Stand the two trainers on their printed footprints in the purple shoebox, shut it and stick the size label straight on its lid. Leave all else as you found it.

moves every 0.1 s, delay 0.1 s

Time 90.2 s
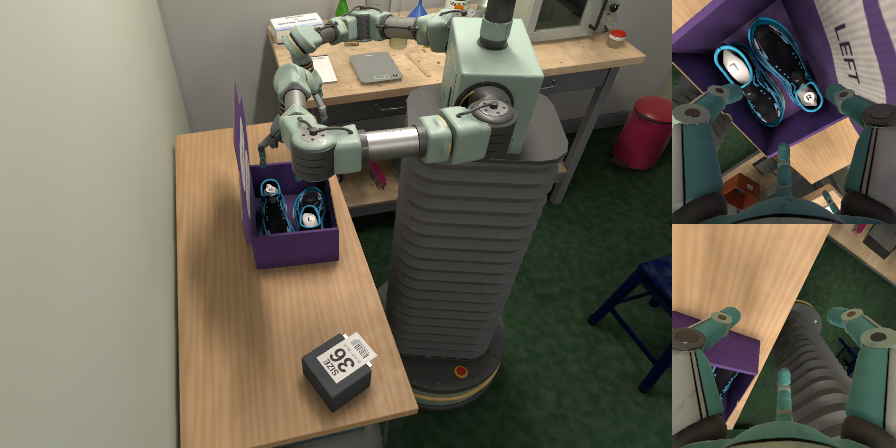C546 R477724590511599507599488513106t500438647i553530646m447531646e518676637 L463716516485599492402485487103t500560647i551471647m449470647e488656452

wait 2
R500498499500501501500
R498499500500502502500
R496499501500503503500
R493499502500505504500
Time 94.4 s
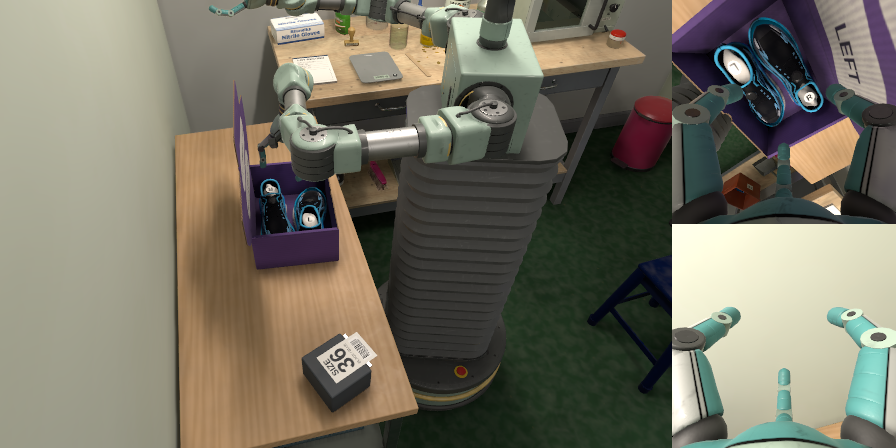C546 R409645629405479478471584547106t500438647i553530646m447531646e535667654 L463716516486599492402485487103t500560647i551471647m449470647e488656452

R507520503524496493500e502498502
R506523507522497491500e502500501
R506524510521498490500e502499501
R506524514520499490500e500501500
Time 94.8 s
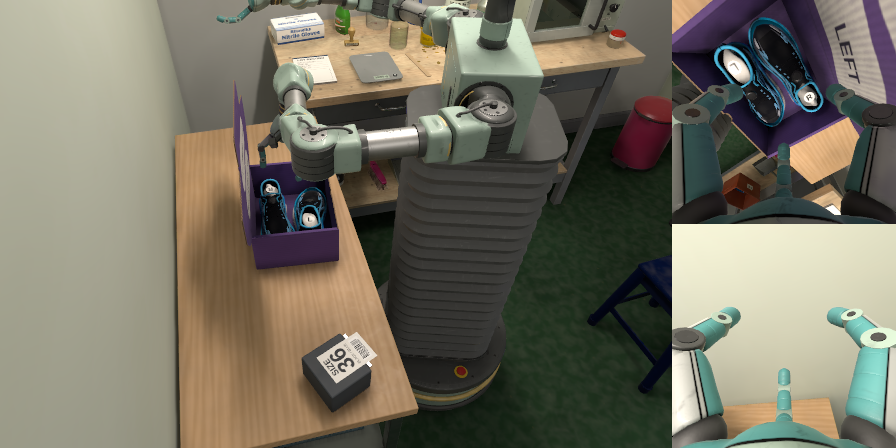C546 R411653631405495469475569567106t500438647i553530646m447531646e537666655 L463716516486599492402485487103t500560647i551471647m449470647e488656452

R507525515519500490500e500501500
R508524518517501490500e501499501
R508523519516502489500e501500500
R508521520514503490500e499500500 L502499499
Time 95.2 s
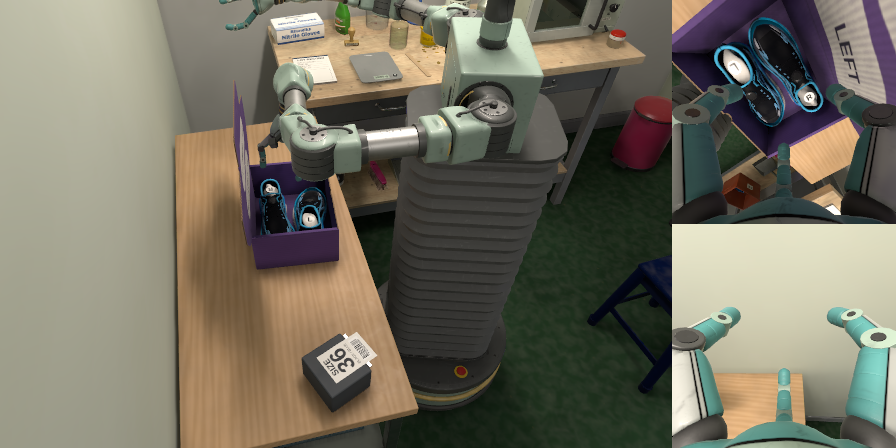C546 R413663637405514470482555581106t500438647i553530646m447531646e539665657 L463716516486599492402485487103t500560647i551471647m449470647e488656452

R508519519512503490500e498501499
R508516519511503492500e499498500
R508514517510503492500e498500499
R507512515508503493500
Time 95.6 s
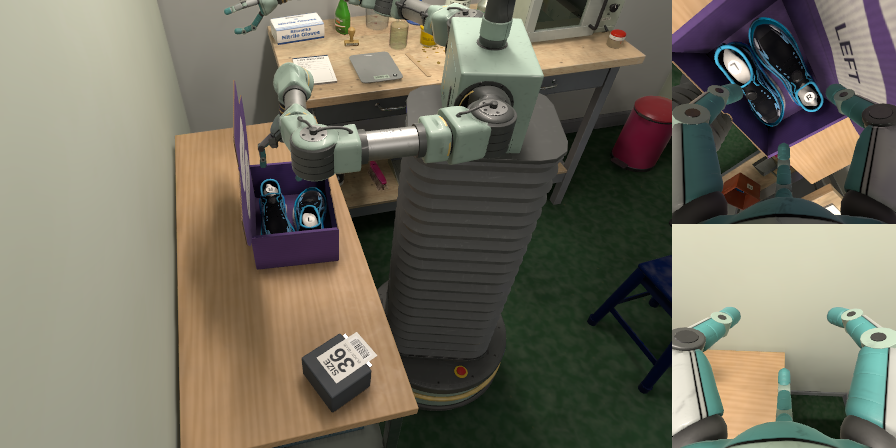C546 R415671645407528477491544589106t500438647i553530646m447531646e540665657 L463716516486599492402485487103t500560647i551471647m449470647e488656452

R506509512506503494500
R505507510505502496500
R504504507504502497500
R504502504503501498500
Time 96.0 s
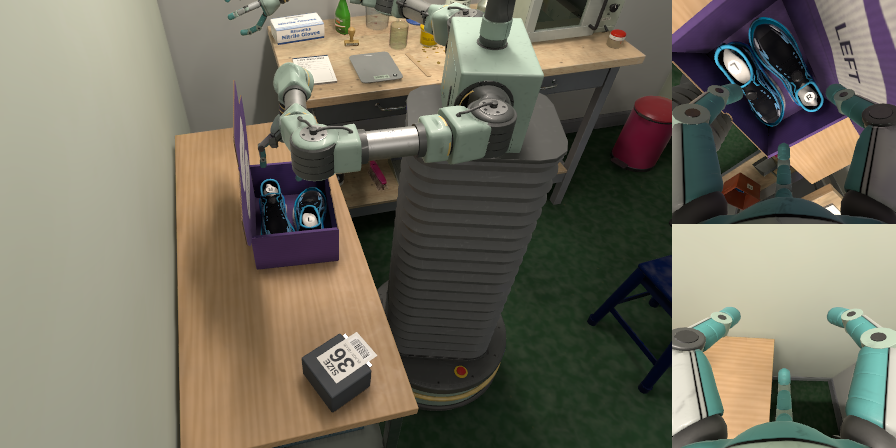C546 R416674649408535482496538592106t500438647i553530646m447531646e541664658 L463716516486599492402485487103t500560647i551471647m449470647e488656452

hold
hold
hold
hold
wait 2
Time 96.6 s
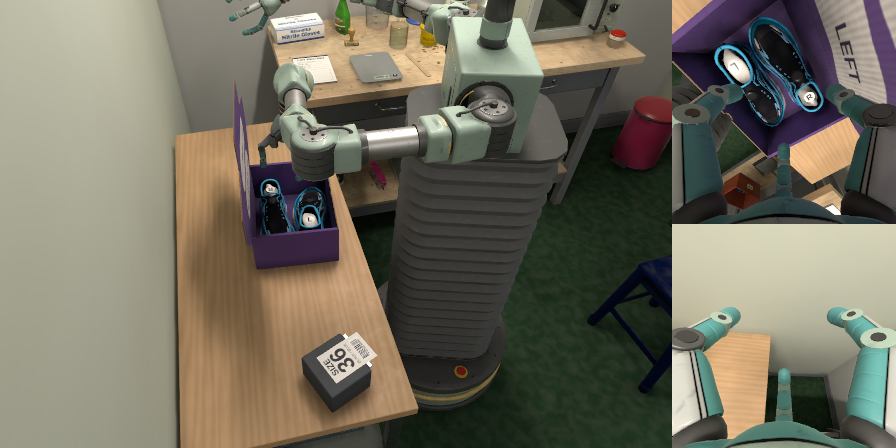C546 R417676651409538483498536593106t500438647i553530646m447531646e541664658 L463716516486599492402485487103t500560647i551471647m449470647e488656452

R502498496
R502498495
hold
hold
hold
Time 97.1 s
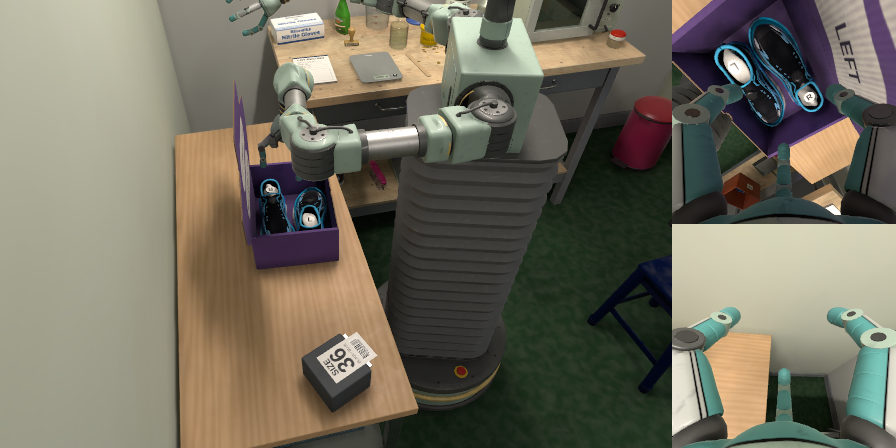C546 R417676650409538483498536593106t500438647i553530646m447531646e541664658 L463716516486599492402485487103t500560647i551471647m449470647e488656452

hold
B499497507
B496492522
B493484542
L502498500 B490478557
R503497500 B489476563
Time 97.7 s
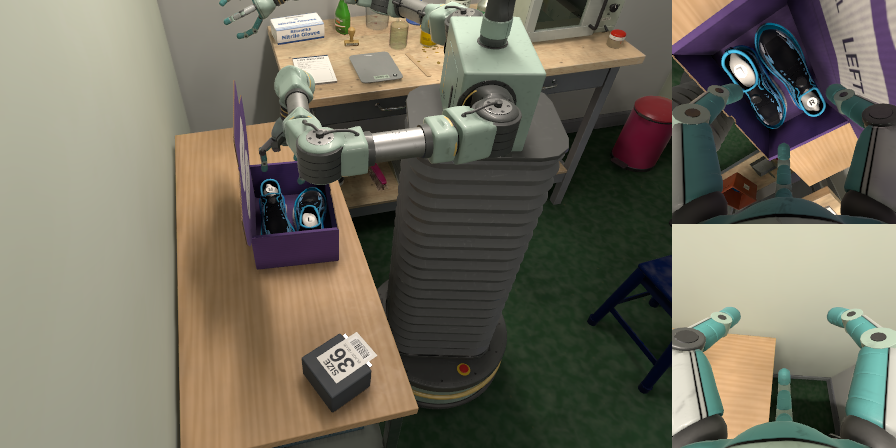C546 R412676642410538478493536593106t500438647i553530646m447531646e536664658 L465716511486599492403485482103t500560647i551471647m449470647e494656449

B490478559
B492483546
B495490526
hold
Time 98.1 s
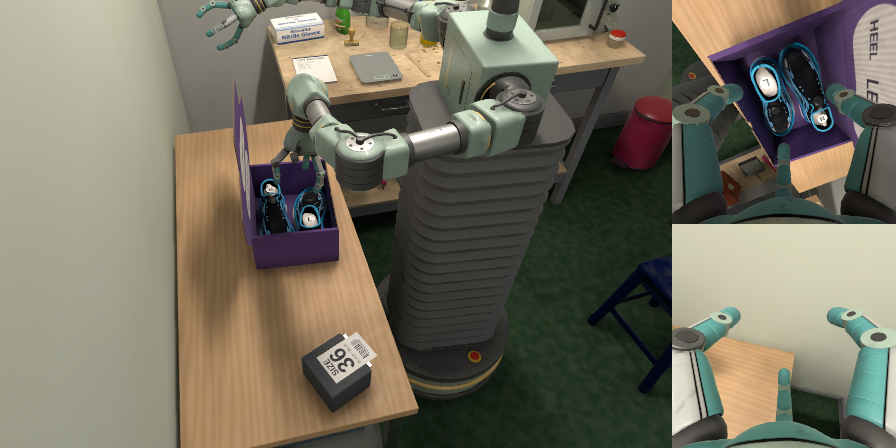C546 R399675621415537463477536590106t500438647i553530646m447531646e517664655 L474715501487599489407484466103t500560647i551471647m449470647e513656442

hold
hold
hold
hold
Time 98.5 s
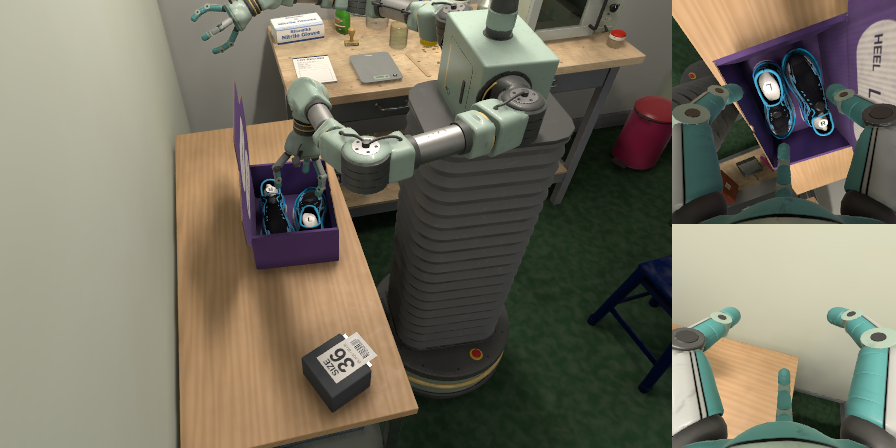C546 R398675619415538463477536590106t500438647i553530646m447531646e517664655 L474716499488599489407485465103t500560647i551471647m449470647e513656442

hold
hold
hold
hold
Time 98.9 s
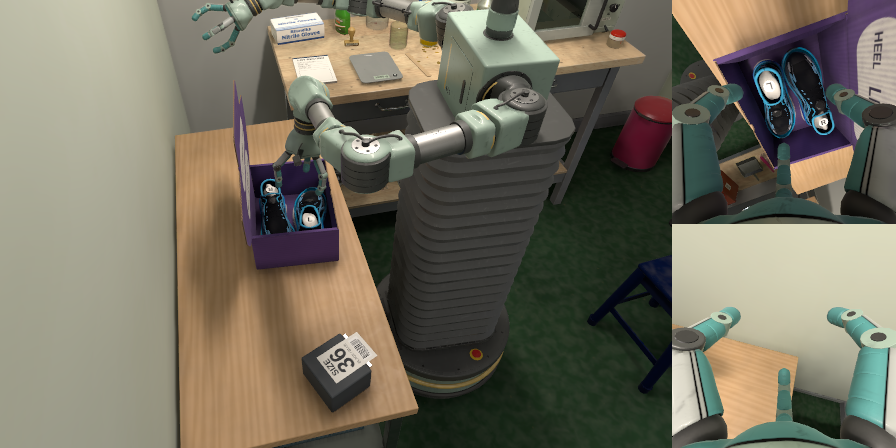C546 R399675620415538463477536590106t500438647i553530646m447531646e518664655 L474716500488599489407485466103t500560647i551471647m449470647e513655442

hold
hold
R503498498499500500500t500499500i501501500m499500500 L502498499t500501500i502499500m498499500
R507498491496500498500i502501500m498501500 L500493499502501502500t500503500i503498500m497498500
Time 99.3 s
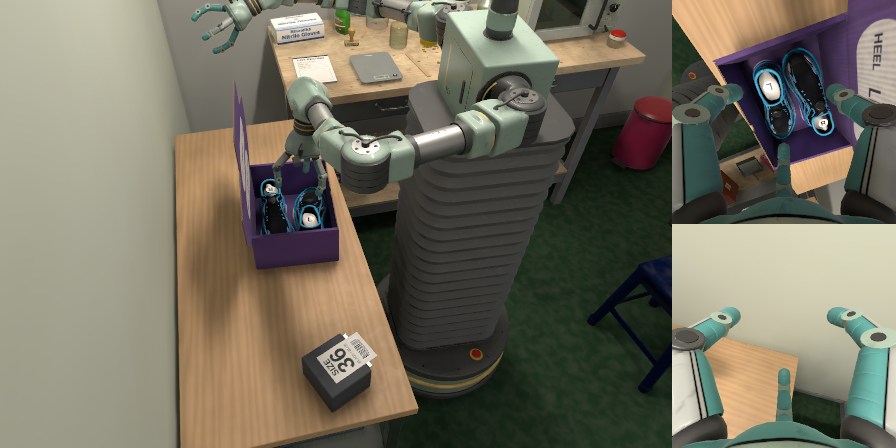C546 R399675619415538463477536590106t500438647i553530646m447531646e518664655 L474716499488599489407485465103t500560647i551471647m449470647e513656442

R511497482491500496500 L499488498504502504500
R518496468484501492500t500499500 L497479496508503507500
R523495458478501490500 L496473494511504509500
R529494450474501487500 L494465492514505511500
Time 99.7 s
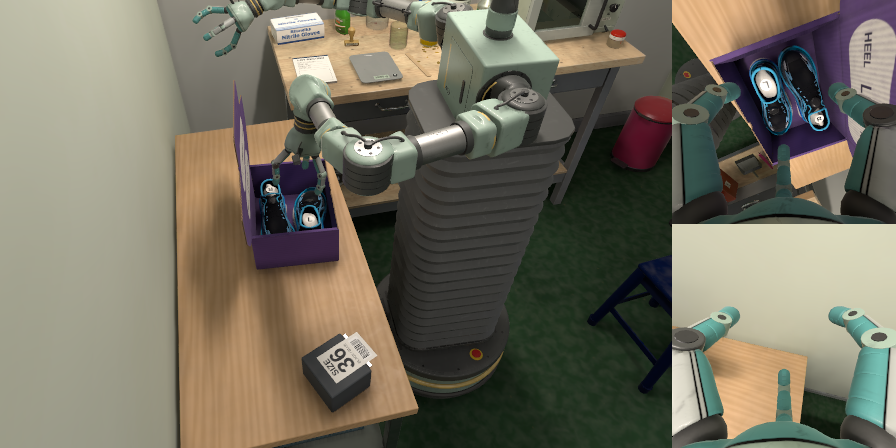C546 R402675613417538459480548585109t500437647i554531646m446532646e519664656 L473711499482598495407482467109t500562647i554469647m446469647e516655437

R531494448472501485500 L494460492515507513500
R532493449472501483500 L493456492516507514500
R532494450472501482500 L493455492516507515500
R532493451473501481500 L492456491516506515500
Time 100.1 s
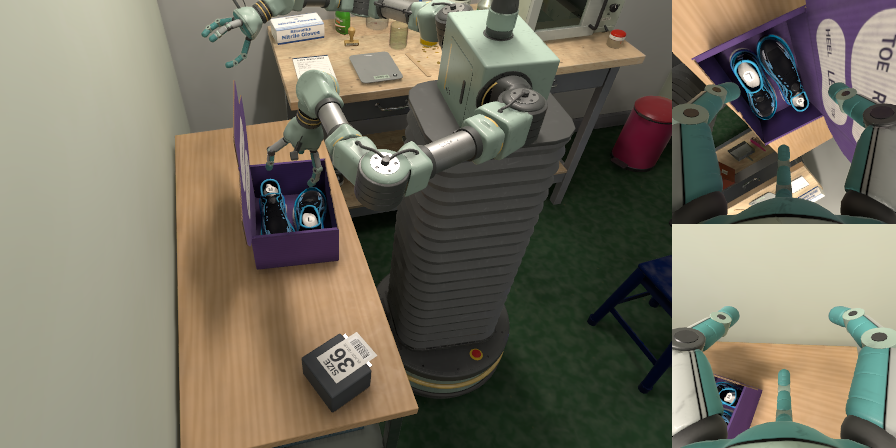C546 R413673595423537448493576565110t500437647i554531646m446532646e520666657 L470698497468594515408473470109t500563647i554469647m446469647e523655426

R531493451473501481500 L492457491516507516500
R530493451474500480500 L491459490516507516500
R530494452474500479500 L491461489516507516500
R529494452475500478500 L489464489516506516500
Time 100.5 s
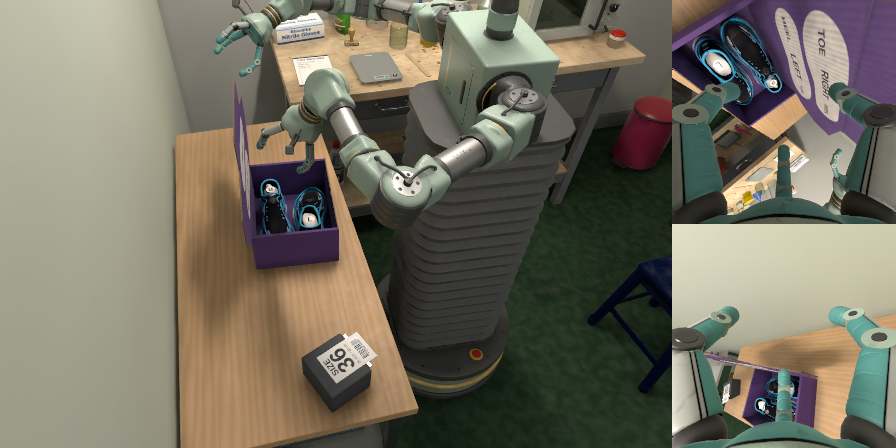C546 R423672578431536437513592537110t500437647i554531646m446532646e519668655 L466683495453581535412462471109t500563647i554469647m446469647e530658417

R527493452476500477500 L487467489516506516500
R525494452477500476500 L485473488516506517500
R523494452478500476500e484508482 L482478488516506517500
R522496451479500475500 L480485488516506517500
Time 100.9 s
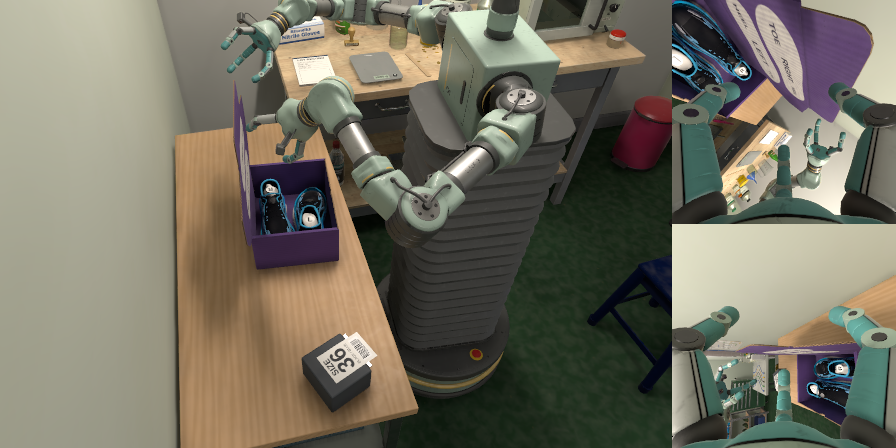C546 R433670561441534427540591510110t500437647i554531646m446532646e515671651 L460671491442562553419451469109t500563647i554469647m446469647e537666412

R520496450479500475500 L478490488516506516500
R516497452480499475500 L478497488514505515500
R513498455482499477500 L479501489512504513500
R509499463487499481500 L483503492509502510500
